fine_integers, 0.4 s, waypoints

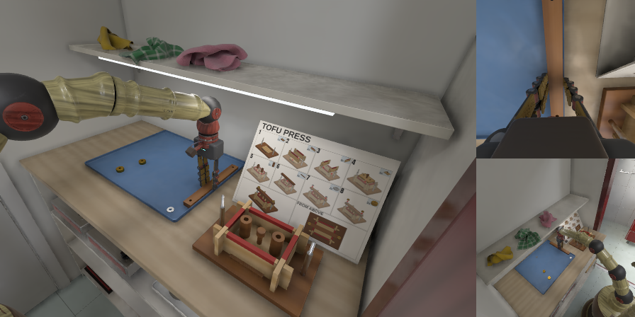R 767 -5 39, 2 0 -100, 18 -98 0, 33. Base. Camera 338 -512 554, 64 56 -52, 69 -72 6
76659,-491,3907,31262,2799,339,3307,0,0,0

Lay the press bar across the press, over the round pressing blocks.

74535,-2356,17626,31424,1046,5553,94,-12,-7,1
